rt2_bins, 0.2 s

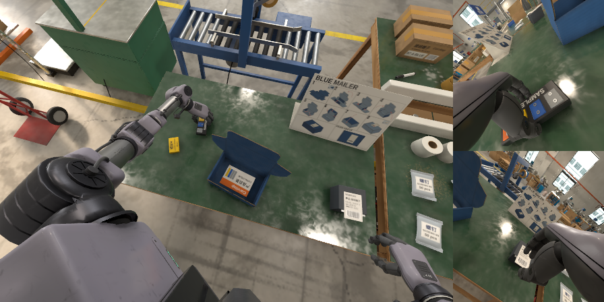R 470 -331 1094, 7 5 -100, 82 57 8, 28, tips 15 25 125, 22 69 125, 5 68 125, -13 69 121, -33 69 109. L 444 499 841, 1 -2 -100, -66 75 -2, 50, tips 15 -13 124, 23 -78 125, 5 -78 125, -14 -78 122, -34 -77 109. Base. Camera 198 41 1696, 25 27 -93, 73 -68 0

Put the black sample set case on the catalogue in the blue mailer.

0 128 128 128 128 128 128 180 128 128 128 128 128 128 128 128 128 128 128 128 128 128 128 128 128 153 128 128 128 161 128 128 128 128 128 128 128 128 128 128 128 128 128 129 128 128 128 128
